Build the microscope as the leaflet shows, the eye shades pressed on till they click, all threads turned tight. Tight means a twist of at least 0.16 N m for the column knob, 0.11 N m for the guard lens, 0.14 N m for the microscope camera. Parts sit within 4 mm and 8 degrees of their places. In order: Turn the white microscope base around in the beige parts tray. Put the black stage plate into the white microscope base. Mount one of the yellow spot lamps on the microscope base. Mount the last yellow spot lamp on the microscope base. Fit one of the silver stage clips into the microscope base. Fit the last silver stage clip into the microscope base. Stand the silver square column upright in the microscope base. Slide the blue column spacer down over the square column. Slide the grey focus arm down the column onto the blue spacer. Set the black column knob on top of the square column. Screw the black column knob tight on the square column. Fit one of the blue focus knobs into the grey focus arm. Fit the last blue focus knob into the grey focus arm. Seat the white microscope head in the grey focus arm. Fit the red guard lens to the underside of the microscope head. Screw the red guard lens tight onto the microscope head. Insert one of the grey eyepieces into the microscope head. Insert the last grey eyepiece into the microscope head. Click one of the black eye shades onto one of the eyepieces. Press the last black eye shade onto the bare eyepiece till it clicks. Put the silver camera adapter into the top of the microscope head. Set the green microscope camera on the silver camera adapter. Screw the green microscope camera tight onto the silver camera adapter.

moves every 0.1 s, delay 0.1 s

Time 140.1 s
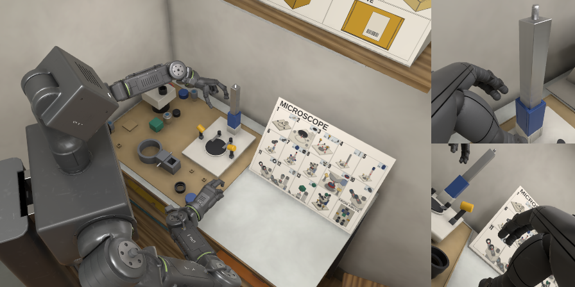C552 R499794431544575550544434561055t513506604i520573605m505573606r492534555l482532550e499742334 L501773518540580456419509443057t512495605i520425606m506426605r491466555l482467550e406731479

L470484477511536483500
L473488472512537482500
L475491469512536482500e498498501
L478495466513536482500e495490507
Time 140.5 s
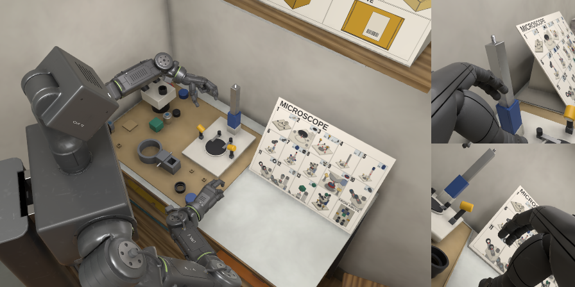C552 R499794431544575550544434561055t513506604i520573605m505573606r492534555l482532550e499742334 L490767511536579450407531482057t513495605i520425606m506426605r491467555l482467550e403733477

L479498465514536482500e493484512
L480501464514536482500e495482513
L481503463515535482500e496481514
L482505462515535483500e498476517
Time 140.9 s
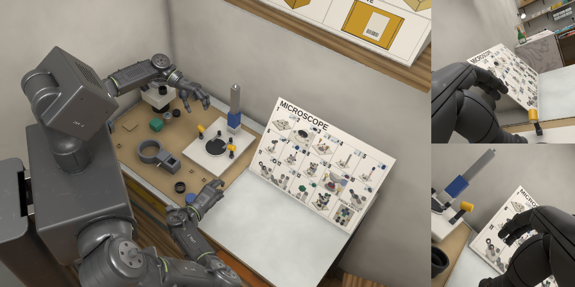C552 R499794431544575550544434561055t513506604i520573605m505573606r492534555l482532550e499742334 L483766500532580449418550527057t513495605i520425606m506426605r491467555l482467550e400728480

L482508462516535483500e499471519
L482510463516535483500e503467521
L481513464516535484500e505469518
L480515466517535484500e507474515
